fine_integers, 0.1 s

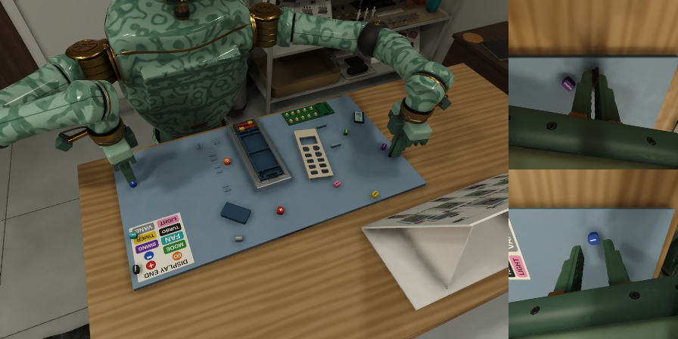R 431 -245 864, 0 0 -100, -99 -17 0, 26. L 621 399 833, 0 0 -100, 96 -28 0, 6. Base. Camera 989 -180 1468, -57 27 -78, 42 91 0
43086,-24492,86375,-24011,20203,45,2644,62052,39947,83338,25145,18780,-19,634,0,0,0

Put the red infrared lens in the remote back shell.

43084,-24499,86371,-24011,20203,45,2644,62069,39964,83342,25132,18776,-51,0,-5,20,-1
